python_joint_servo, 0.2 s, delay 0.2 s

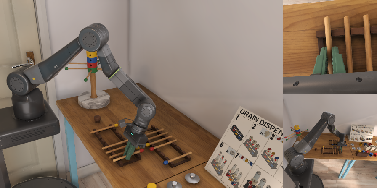R joints 45 64 69 -18 66 145, 354 -475 28, -41 0 -91, 0 100 0, 9. Torso joints 484. Camera -113 -1326 800, 48 76 -44, 85 -52 2
arm.servo_j([0.788, 1.109, 1.211, -0.321, 1.145, 2.530])
arm.gripper.move(0.009)
torso.move(0.484)

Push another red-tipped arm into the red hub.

arm.servo_j([0.716, 0.951, 1.404, -0.414, 1.036, 2.338])
arm.gripper.move(0.000)
